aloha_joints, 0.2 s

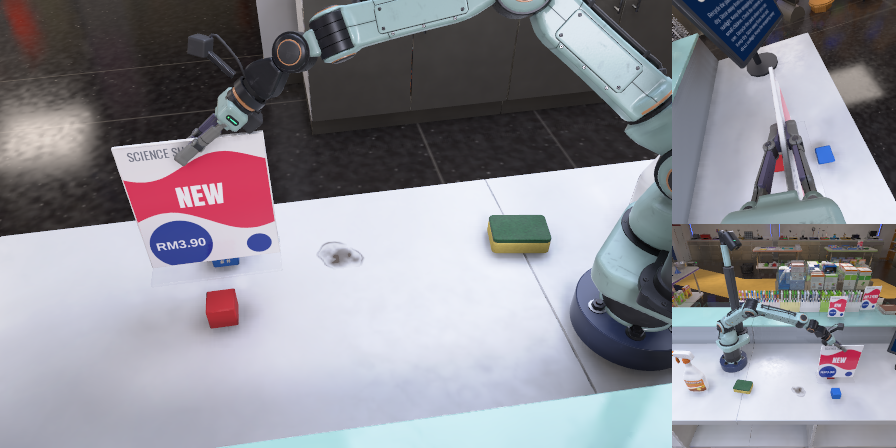R joints -4 49 37 70 7 17 -32, 553 304 272, 56 56 -62, 71 -71 0, 6. Camera -35 697 721, 49 -57 -66, -79 -61 -5
[-0.068, 0.847, 0.654, 1.226, 0.116, 0.305, -0.555, 0.06]

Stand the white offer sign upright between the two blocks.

[-0.064, 0.855, 0.650, 1.225, 0.109, 0.301, -0.559, 0.00]
